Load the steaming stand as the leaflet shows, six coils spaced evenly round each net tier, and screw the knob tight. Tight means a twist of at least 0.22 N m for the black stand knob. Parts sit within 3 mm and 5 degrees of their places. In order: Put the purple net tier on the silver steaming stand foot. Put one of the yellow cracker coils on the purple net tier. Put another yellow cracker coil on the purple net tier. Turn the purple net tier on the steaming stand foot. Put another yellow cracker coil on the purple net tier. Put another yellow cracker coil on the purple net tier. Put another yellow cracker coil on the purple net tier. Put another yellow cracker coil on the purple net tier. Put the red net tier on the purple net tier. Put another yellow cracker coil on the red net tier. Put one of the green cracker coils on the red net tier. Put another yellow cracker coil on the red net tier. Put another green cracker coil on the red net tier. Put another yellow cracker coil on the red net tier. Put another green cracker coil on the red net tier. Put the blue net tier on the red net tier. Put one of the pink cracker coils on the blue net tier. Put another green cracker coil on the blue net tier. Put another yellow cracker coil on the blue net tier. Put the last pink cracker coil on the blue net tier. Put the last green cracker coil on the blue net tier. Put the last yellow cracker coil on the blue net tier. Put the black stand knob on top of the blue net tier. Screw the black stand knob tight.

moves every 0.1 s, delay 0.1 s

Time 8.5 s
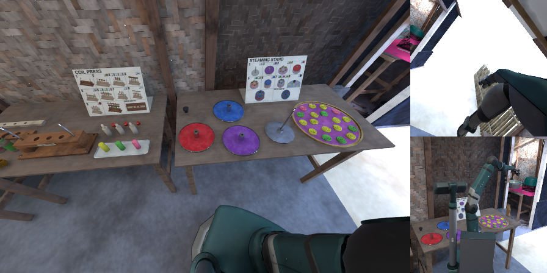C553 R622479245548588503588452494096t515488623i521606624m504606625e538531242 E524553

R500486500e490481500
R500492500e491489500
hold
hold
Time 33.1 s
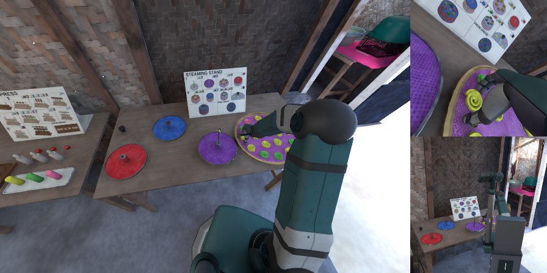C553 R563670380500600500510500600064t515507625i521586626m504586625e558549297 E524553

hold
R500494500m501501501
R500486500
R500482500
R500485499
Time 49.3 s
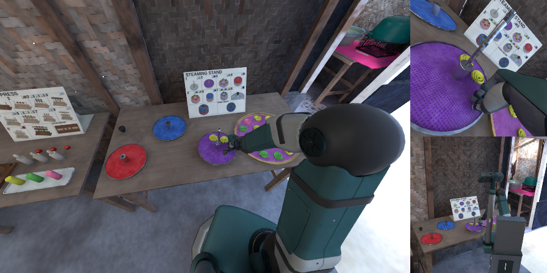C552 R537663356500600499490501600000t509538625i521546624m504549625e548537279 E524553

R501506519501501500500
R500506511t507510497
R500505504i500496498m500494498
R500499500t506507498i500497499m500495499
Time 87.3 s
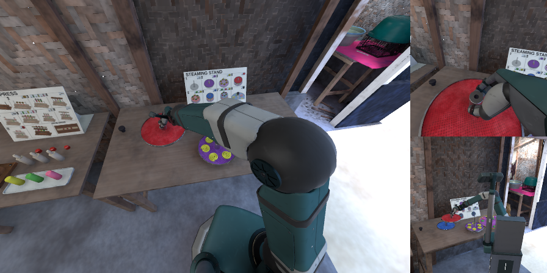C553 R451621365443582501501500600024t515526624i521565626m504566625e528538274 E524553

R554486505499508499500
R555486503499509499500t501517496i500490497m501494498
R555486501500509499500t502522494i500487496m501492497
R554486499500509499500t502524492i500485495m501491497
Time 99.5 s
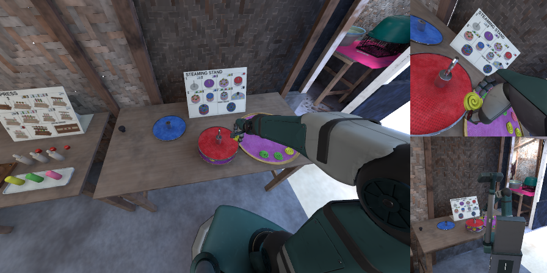C553 R541634354500600501493499600048t515514624i521578626m504577625e551529255 E524553

R462480471499489500500
R453485486499488500500
R449495498499487501500
R457517502499490500500
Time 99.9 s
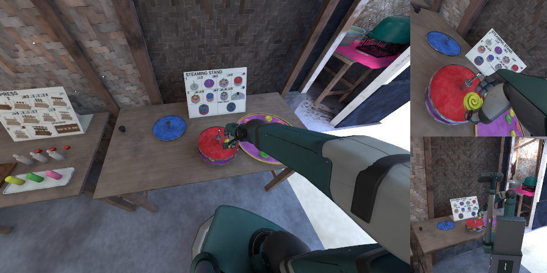C553 R526627342500600501478499597048t515514624i521578626m504577625e552528241 E524553

R470537501499493501500
R483544500
R492541500500499501500
R497531500
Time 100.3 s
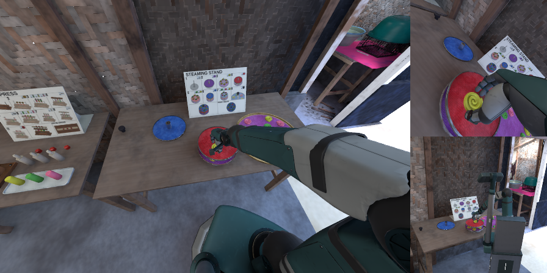C553 R514639342500600500467500595048t515514624i521578626m504577625e548529253 E524553

R499521500
R499510499
hold
R500500500
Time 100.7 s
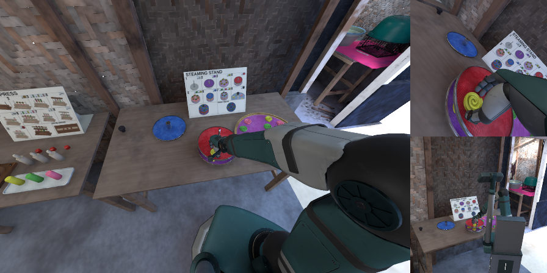C553 R513649342500600500467500594048t515514624i521578626m504577625e545531260 E524553

hold
Rt501508499i499495499m500497499
Rt500503500i500498500m500499500
Rt500499500i500501500m500501500
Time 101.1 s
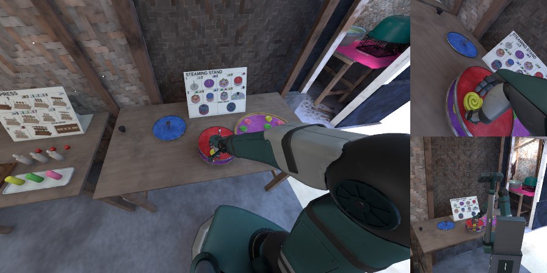C553 R513649342500600500467500594048t515514624i521578625m504577625e545531261 E524553

Rt500497500i500503500m500503500
Rt500498500
hold
R500499500t500501500m500502500
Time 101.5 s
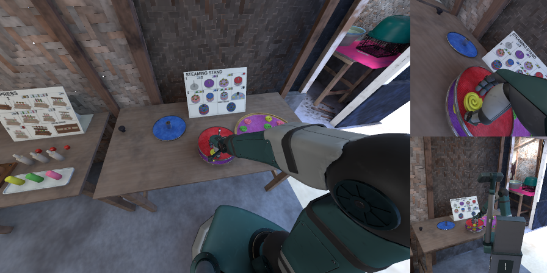C553 R513649342500600500467500594053t515511624i521581625m504580625e545531261 E524553

R501491499
R505484496500501500500m500501500
R516482487500503500500
R526486482500505500500
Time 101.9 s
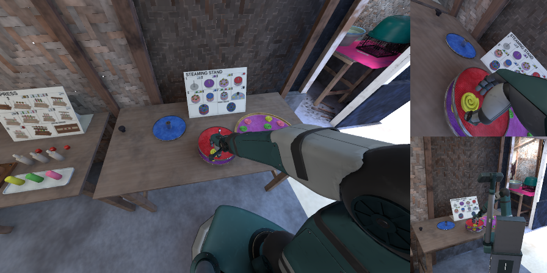C553 R515644341500600500468500595054t515512624i521581625m504581625e547530257 E524553

R534492493500508500500
R538498512500511500500
R533501533499510500500
R526501546499508499500
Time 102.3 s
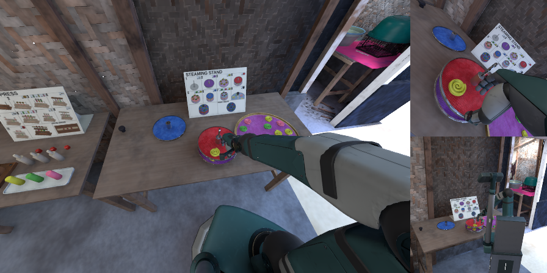C553 R528642341499600500481499598053t515512624i521581625m504581625e550529249 E524553

R523501552500507499500
R524500553501507500500
R526500551501507500500
R528501550501507500500
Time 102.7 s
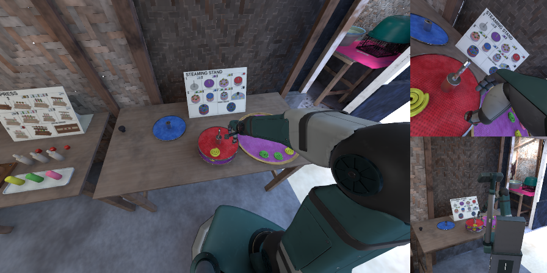C553 R537642362500600500492500600053t515512624i521581625m504581625e550532265 E524553

R530501549500506500500
R532501548501506499500
R534502547501506500500
R535506544501507500500
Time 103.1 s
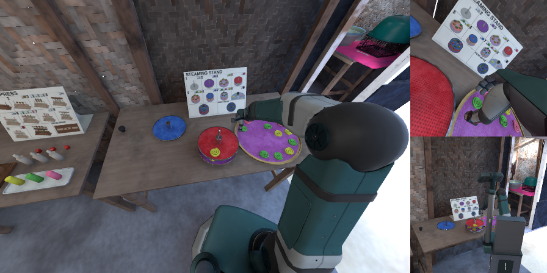C553 R550642383500600499501501600053t515512624i521581625m504581625e552538280 E524553

R534517539501506500500
R530528533501505500500
R521536522
R512539511501501499500
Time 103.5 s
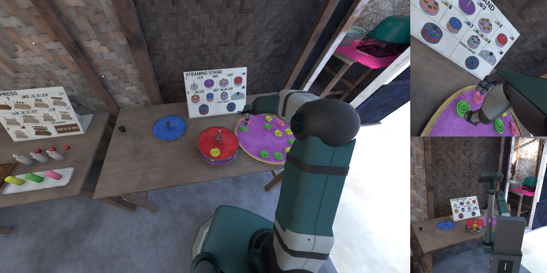C553 R562650398500600499509501600053t515512624i521581625m504581625e556547295 E524553

R505533504
R502523501
R501512500
hold
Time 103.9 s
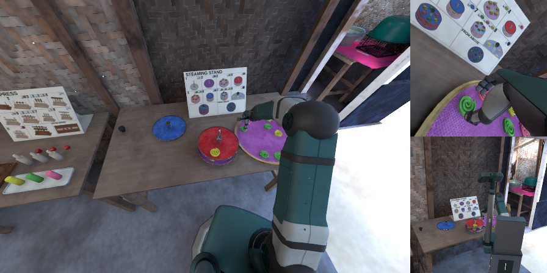C553 R564663400500600500510500600053t515512624i521581625m504581625e558554302 E524553

hold
hold
R500508500t500495500i500505500m500506500
R501516499
R501518499
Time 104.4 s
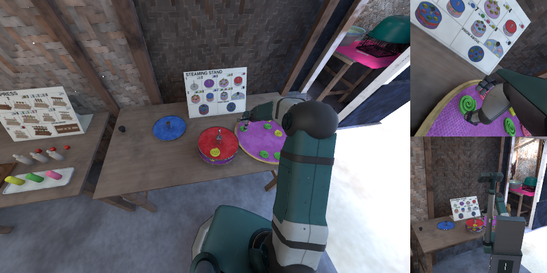C553 R564664400500600500510500600055t515512624i521582626m504582625e558555304 E524553

R500514500
R500508500i500501500
hold
hold
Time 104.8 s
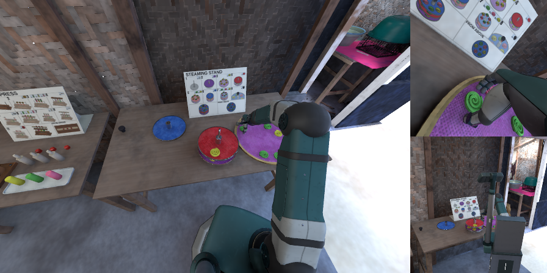C553 R564670400500600500510500600063t515508624i521586625m504587625e559558306 E524553

hold
Rt500506500i500495500m500495500
hold
Ri500495500m500495500
Rt500504500i500495500m500495500
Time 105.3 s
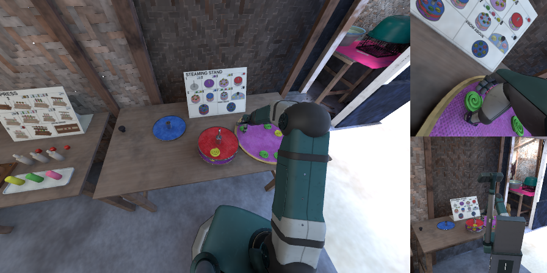C553 R564670400500600500510500600055t515512624i521582626m504583625e559558306 E524553

Rt500504500i500495500m500495500
Rt500499500i500499500m500495500
Rm500495500
Rt501502500i500499500m500500499
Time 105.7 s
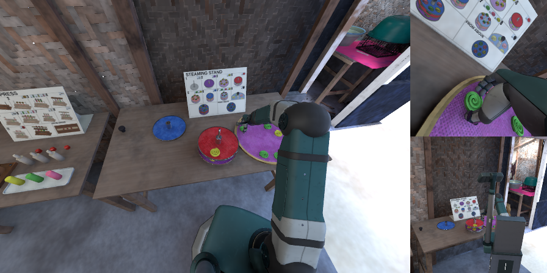C553 R564670400500600500510500600051t515513624i521580626m504577625e559558306 E524553

Rt501508500i500496500
Rt501512499i500494499m500499499
Rt500511499i500493499m500497500
R500497500i499492499m500495500
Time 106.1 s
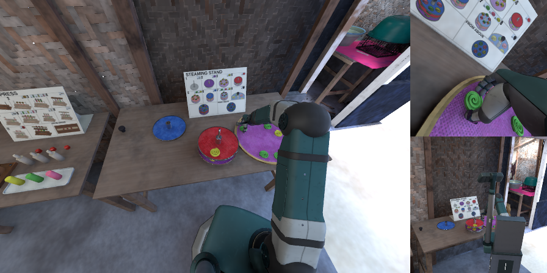C553 R564670400500600500510500600048t515515624i522579625m504578625e559558306 E524553

R500490500t500510499
R500480499
R499471499i500492499
R496463496
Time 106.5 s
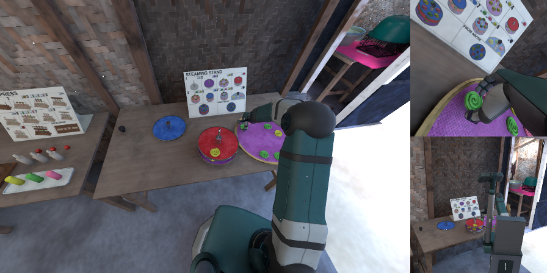C553 R564664400500600500510500600048t515515624i521579625m504577625e558556304 E524553

R491458490500499500500
R483459482500498500500
R476466474499496500500
R471477468499495500500
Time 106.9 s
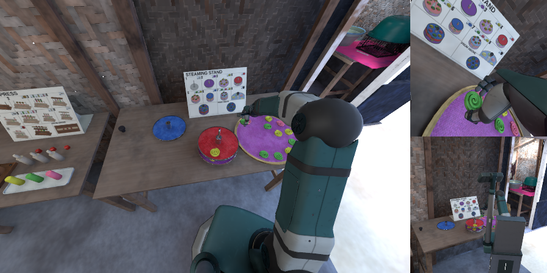C553 R559647394500600501507499600048t515515624i521579625m504577625e556546294 E524553

R469487463499494500500
R468494460499494500500
R469499458500494500500
R471500456500494500500
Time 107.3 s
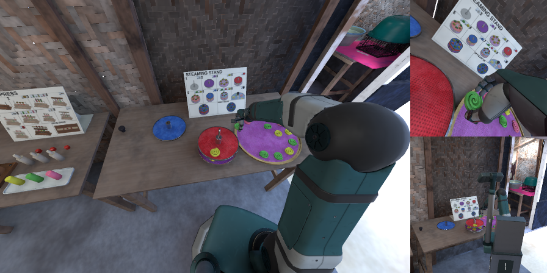C553 R547642378500600500499500600048t515515624i521579625m504577625e552538280 E524553

R472500456499494500500
R474500455499493500500
R476501453499493500500
R480505458499494500500
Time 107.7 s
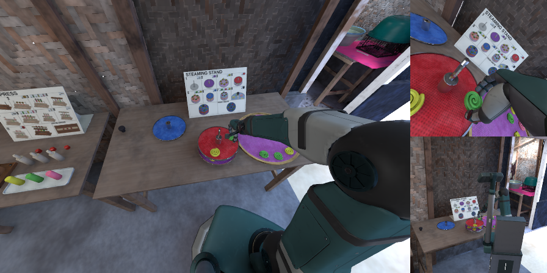C553 R536642359500600501489499599048t515515624i521579625m504577625e550532266 E524553

R484512466499496501500
R489517478499497501500
R494517490
R498513497
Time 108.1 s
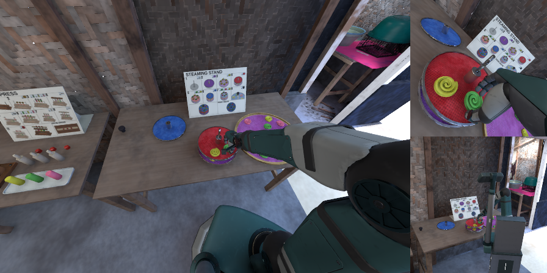C553 R531647346500600501483500599048t515515624i521579625m504577625e549530259 E524553

R499506500
hold
hold
R500500500
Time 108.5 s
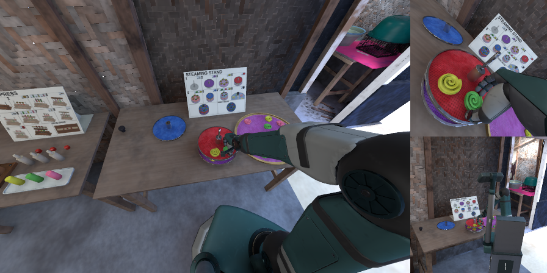C553 R530650346500600500483500599048t515515624i521579625m504577625e549531261 E524553

Rt500505500i500496500m500498500
Rt499500500i500499500m500499500
Rt500498500i500502500m500502500
Rt500498500i500503500m500503500
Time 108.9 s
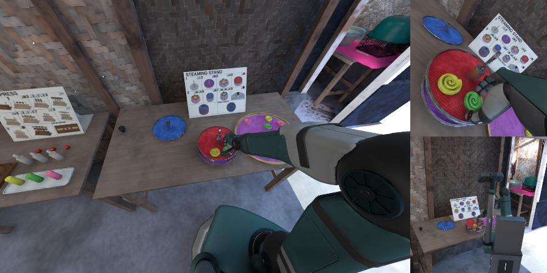C553 R530650346500600500483500599050t514513625i522579625m504577625e549531261 E524553

hold
R500500500i500501500
R500495500m500502500
R500486500500500500500t501501500i500499500m500501500
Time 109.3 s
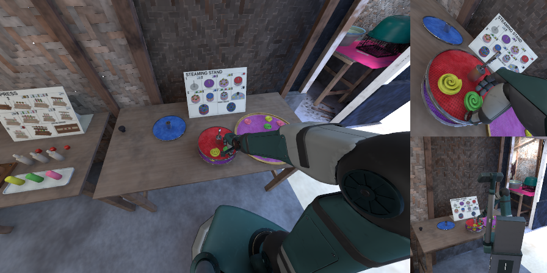C553 R530649346500600500483500599054t514512625i522581625m504580625e549531261 E524553

R504477505500501500500
R511472513500503500500
R521480523500506500500
R532496532500509500500
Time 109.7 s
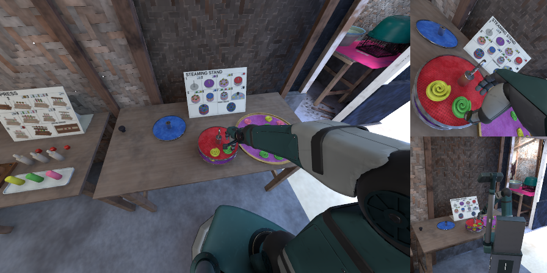C553 R533640350500600500486500599053t515512625i522581625m504581625e550530256 E524553

R539509536500510500500
R543514536500510500500
R546515533500510500500
R549514531501510500500
